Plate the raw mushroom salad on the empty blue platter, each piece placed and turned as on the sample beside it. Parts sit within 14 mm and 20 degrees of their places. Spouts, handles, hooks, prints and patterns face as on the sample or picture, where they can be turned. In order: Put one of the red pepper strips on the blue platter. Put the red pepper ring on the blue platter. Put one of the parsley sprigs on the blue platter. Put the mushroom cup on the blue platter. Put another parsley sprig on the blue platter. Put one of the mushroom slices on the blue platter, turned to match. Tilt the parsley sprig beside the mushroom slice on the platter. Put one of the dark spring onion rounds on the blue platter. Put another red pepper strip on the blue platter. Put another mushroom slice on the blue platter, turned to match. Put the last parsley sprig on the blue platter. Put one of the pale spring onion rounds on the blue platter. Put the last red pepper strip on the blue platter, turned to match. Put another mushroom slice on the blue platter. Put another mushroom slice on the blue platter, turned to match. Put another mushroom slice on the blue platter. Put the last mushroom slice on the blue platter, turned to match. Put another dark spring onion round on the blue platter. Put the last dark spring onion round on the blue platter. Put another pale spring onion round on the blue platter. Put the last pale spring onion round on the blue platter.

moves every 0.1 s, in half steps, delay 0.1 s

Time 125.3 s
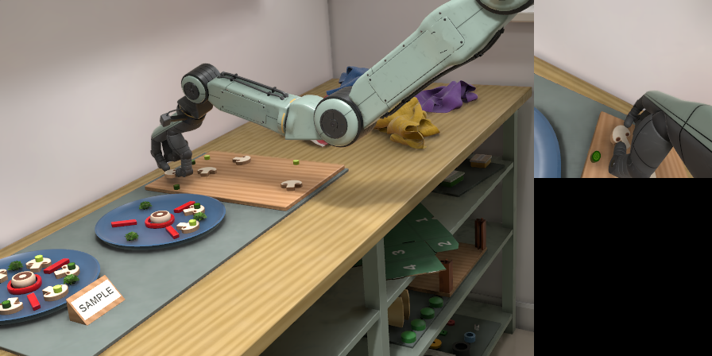C520 R428647680498600502433497574019t523529629i523582630m508553582r486550573e524604614

R473484409500482498500
R470494399498482498500
R470500395498480500500
R470502395500480500500
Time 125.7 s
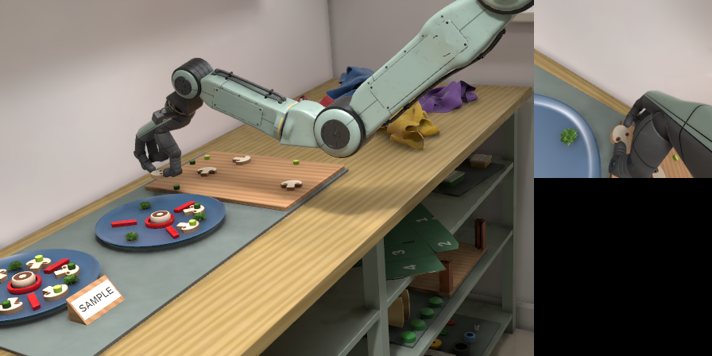C520 R422642662498600502424497565019t523530629i523582630m508553582r486550572e523608606

R470500397500480500500
R470500395498480500500
R470500395498482500500
R468500396498482500500
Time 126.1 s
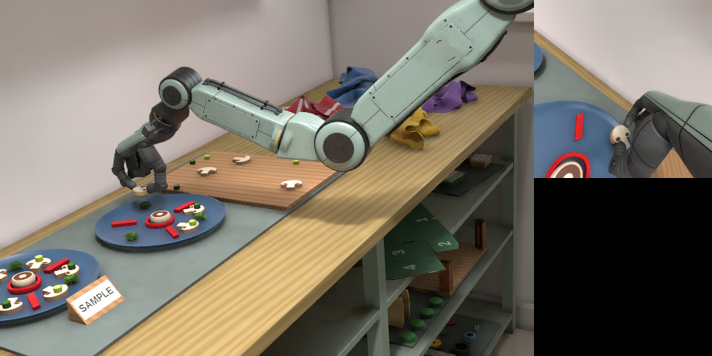C520 R416643638498600502415497553019t523530629i523582630m508553582r486550573e522611597

R471508407498480500500
R476518419500480500500
R485532446500486500500
R494544477498492500500
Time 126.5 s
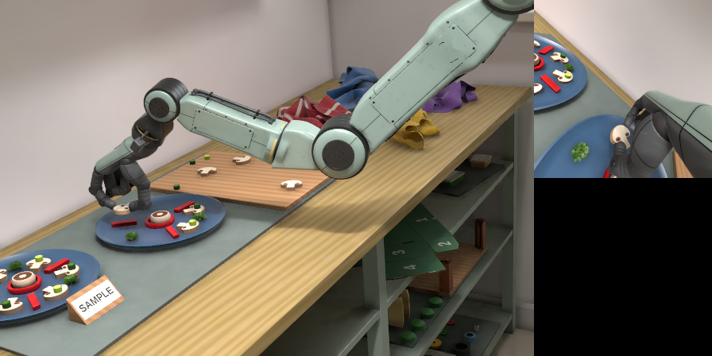C520 R409645618498600502408498540019t523530629i523582630m508553582r486550572e520611589

R500540496
R502526502
R500514500500500502500
R500504500
